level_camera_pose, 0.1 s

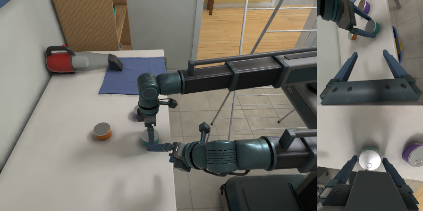R -41 665 523, -1 100 0, -11 0 99, 80. L 1 589 390, -55 69 48, 77 64 -4, 80. Camera 696, -1 70 72, 100 2 0
R490666381499600500489500599080 L500647348445569548577564496080

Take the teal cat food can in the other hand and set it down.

R490660381499600500489500599080 L500641348445569548577564496080
